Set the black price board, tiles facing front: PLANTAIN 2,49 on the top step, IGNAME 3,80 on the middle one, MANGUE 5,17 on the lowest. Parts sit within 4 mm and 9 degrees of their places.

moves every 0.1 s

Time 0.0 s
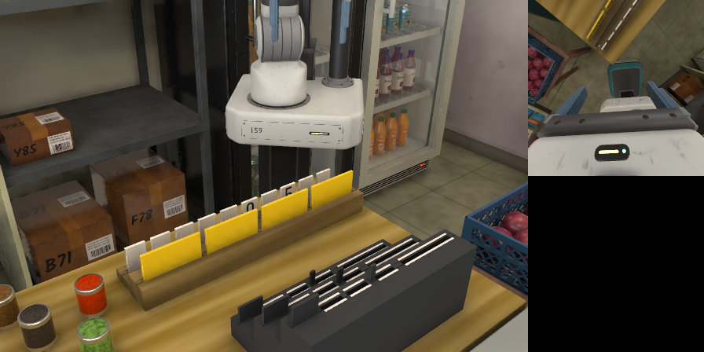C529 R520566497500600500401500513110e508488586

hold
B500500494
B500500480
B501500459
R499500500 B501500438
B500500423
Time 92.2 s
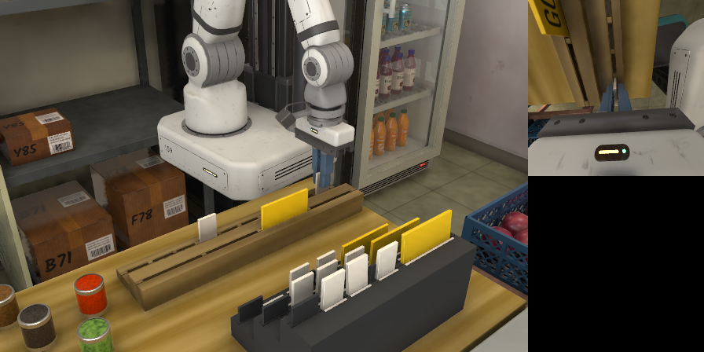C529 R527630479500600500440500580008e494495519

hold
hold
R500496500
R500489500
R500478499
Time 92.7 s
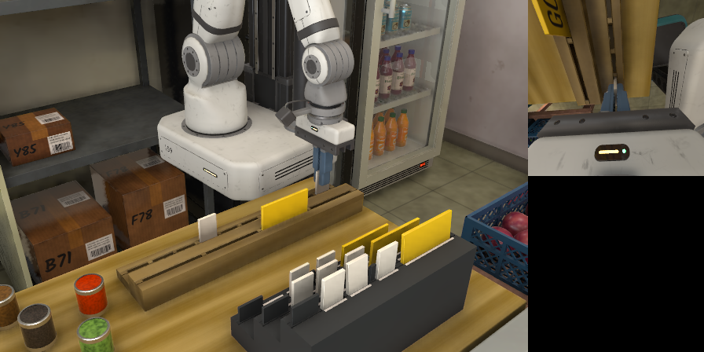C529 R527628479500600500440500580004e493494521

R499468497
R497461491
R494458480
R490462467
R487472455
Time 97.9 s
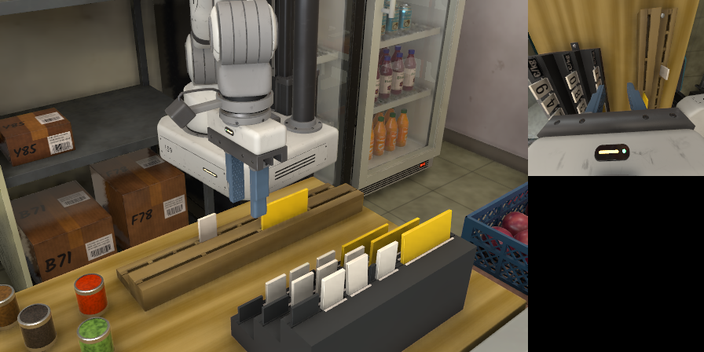C529 R495598408501600499439501580040e480505493

R494494507
hold
hold
hold
hold
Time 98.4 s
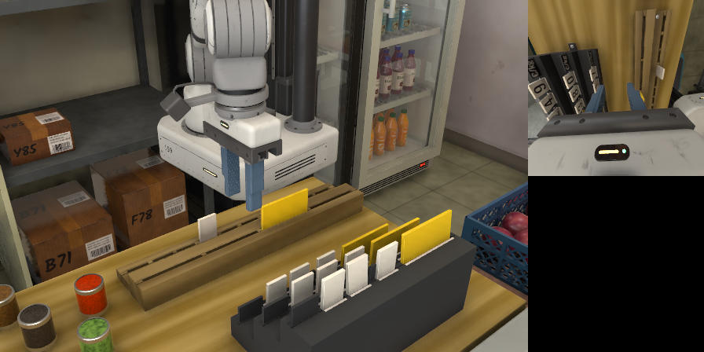C529 R493597410500600500439500580040e479503495

hold
hold
hold
hold
hold
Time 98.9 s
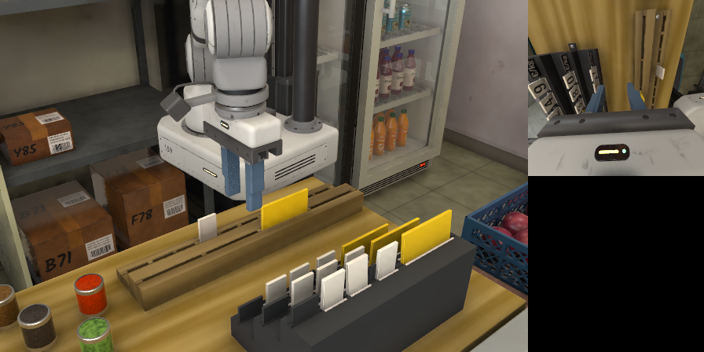C529 R493597410500600500439500580040e479503495

hold
hold
hold
hold
hold
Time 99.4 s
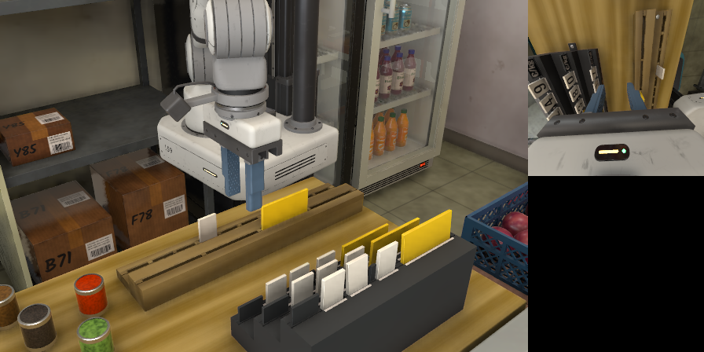C529 R493597410500600500439500580040e479503495

hold
hold
hold
hold
hold
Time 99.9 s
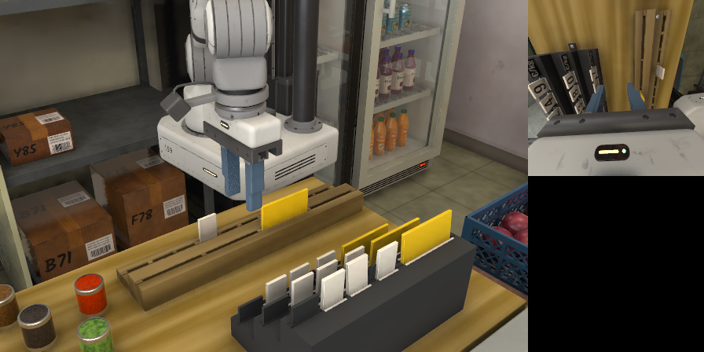C529 R493597410500600500439500580040e479503495

hold
hold
hold
hold
hold
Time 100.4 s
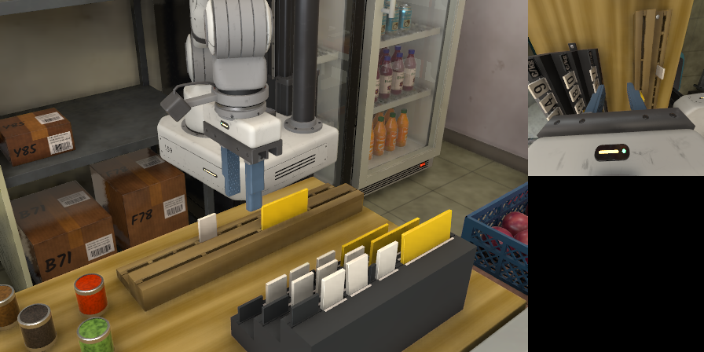C529 R493597410500600500439500580040e479503495

done
